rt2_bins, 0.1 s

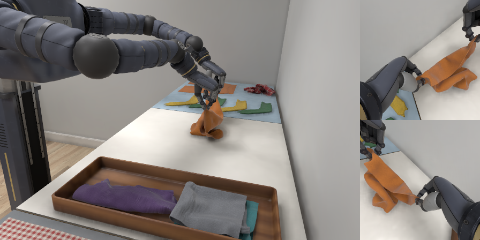R 576 132 134, 4 11 -99, 96 28 7, 0, tips 16 42 123, 17 53 124, 7 45 63, -10 43 56, -22 42 51. L 574 330 135, 5 -13 -99, -99 15 -7, 0, tips 17 -39 123, 17 -54 124, 6 -45 62, -10 -43 56, -22 -42 51. Base. Camera 725 -741 401, -25 91 -34, 96 28 4

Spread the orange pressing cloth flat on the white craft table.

0 129 125 138 129 126 127 255 128 128 128 128 128 128 128 128 128 128 128 128 128 128 128 130 126 137 128 127 127 254 128 128 128 128 128 128 128 128 128 128 128 128 128 128 128 128 128 128
